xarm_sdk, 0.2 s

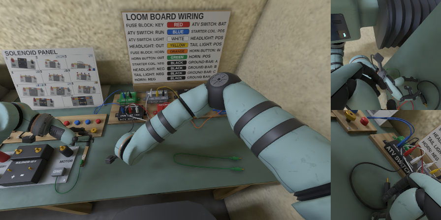R 394 94 15, 0 0 -100, 100 9 0, 13, tips 13 22 104, 12 57 105, 5 36 62. L 382 226 145, 47 -53 -71, 70 71 -7, 13, tips 15 -21 91, 15 -57 91, 5 -37 62. Base. Head -5 43. Camera 120 -5 547, 66 -6 -74, -9 -100 1
right.set_servo_cartesian([394.5, 94.5, 15.3, 179.8, 0.0, 95.3])
right.set_gripper_position(133)
right.move_thumb(12.8, 21.6, 104.2)
right.move_index(12.5, 57.3, 104.9)
right.move_middle(5.4, 36.4, 62.2)
left.set_servo_cartesian([382.2, 226.4, 145.3, -174.5, 44.8, 139.5])
left.set_gripper_position(134)
left.move_thumb(14.8, -21.5, 90.6)
left.move_index(14.5, -56.9, 91.4)
left.move_middle(5.3, -36.6, 62.1)
base.move(0.0, 0.0, 0.0)
head.move(-4.9, 43.0)

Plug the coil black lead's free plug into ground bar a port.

right.set_servo_cartesian([394.4, 93.6, 29.7, 179.8, 0.0, 95.3])
right.set_gripper_position(134)
right.move_thumb(12.5, 21.3, 104.4)
right.move_index(12.3, 57.3, 105.0)
right.move_middle(5.4, 36.7, 61.7)
left.set_servo_cartesian([382.3, 226.4, 145.3, -174.5, 44.8, 139.5])
left.set_gripper_position(140)
left.move_thumb(14.8, -21.2, 90.5)
left.move_index(14.7, -57.2, 91.5)
left.move_middle(5.3, -36.6, 62.0)
base.move(0.0, 0.2, 0.0)
